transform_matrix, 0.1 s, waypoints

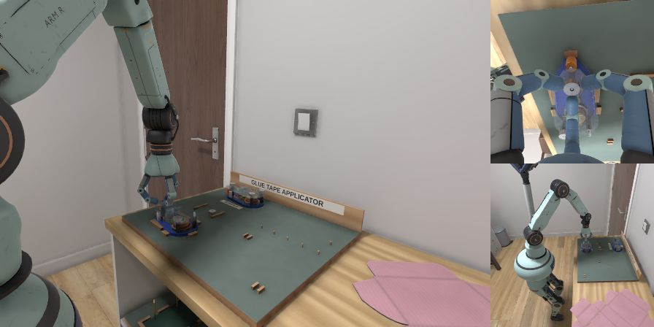R 379 240 61, -1 0 -100, 82 -58 0, 25, tips 0 -20 132, 18 10 132, -18 10 133. Base. Camera 15 -418 357, 72 66 -23, 68 -73 4
matrix: 0.575 0.818 -0.006 0.379 0.818 -0.575 -0.003 0.240 -0.006 -0.003 -1.000 0.061; gripper: 0.025; thumb: 0.000 -0.020 0.132; index: 0.018 0.010 0.132; middle: -0.018 0.010 0.133
base: 0.000 0.000 0.000

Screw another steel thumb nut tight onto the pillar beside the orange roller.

matrix: -0.241 0.971 -0.010 0.379 0.971 0.241 -0.008 0.240 -0.006 -0.011 -1.000 0.060; thumb: 0.000 -0.019 0.132; index: 0.017 0.010 0.132; middle: -0.017 0.011 0.133
base: 0.000 -0.001 0.001
